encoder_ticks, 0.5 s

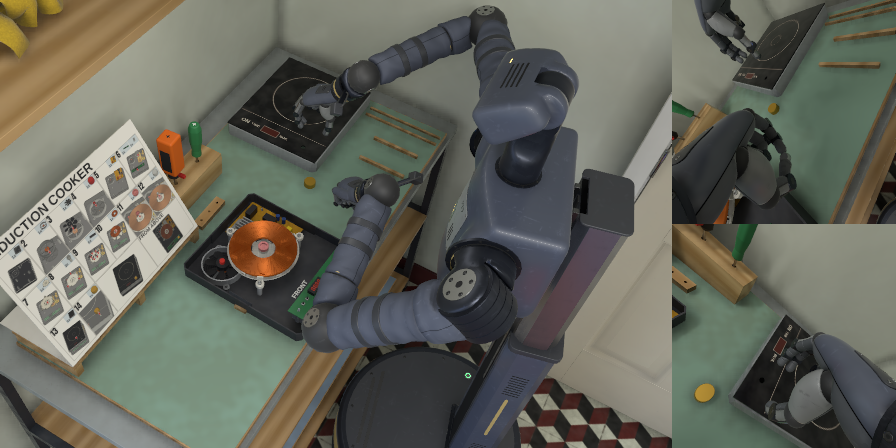R joints 68 79 -84 120 44 -58 65, 493 -362 964, 0 0 -100, 98 -18 0, 49, tips 15 14 124, 24 79 125, 6 79 125, -10 41 65, -22 40 59. L joints 46 1 -83 109 20 -83 49, 337 -174 913, 0 0 -100, -68 73 0, 2, tips 17 -34 106, 18 -58 108, 6 -44 63, -10 -41 57, -22 -41 51. Torso joints 756. Base. Camera 209 910 2253, 9 -61 -79, -96 -25 8
2819,2945,1088,3409,2547,1387,2790,49,15,14,124,24,79,125,6,79,125,-10,41,65,-22,40,59,2568,2061,1102,3293,2272,1101,2608,2,17,-34,106,18,-58,108,6,-44,63,-10,-41,57,-22,-41,51,756,0,0,2048

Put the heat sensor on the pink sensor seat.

2818,2945,1087,3408,2546,1388,2790,49,15,14,124,24,78,125,6,79,125,-10,41,66,-21,39,59,2608,2211,1199,3288,2369,1176,2532,0,18,-38,104,19,-52,106,6,-45,62,-10,-42,57,-22,-42,50,757,0,0,2048
